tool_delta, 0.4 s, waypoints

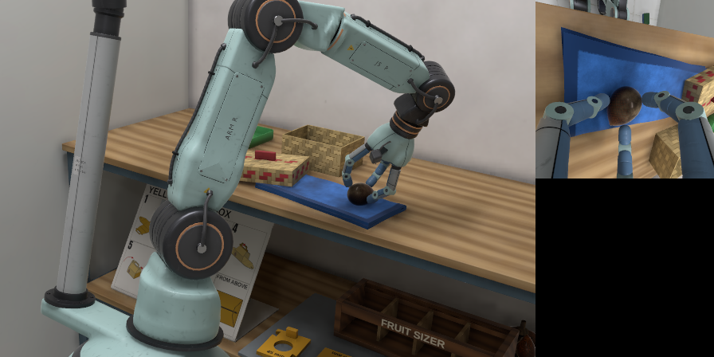R 217 487 1306, -37 89 25, -42 -40 81, 49, tips 0 -30 147, 29 17 147, -29 17 147. Base. Camera 536, 1 34 94, 100 -4 0

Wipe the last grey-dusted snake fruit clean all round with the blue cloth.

R500499509500500500481t500507498i493496498m506496498 B500500500
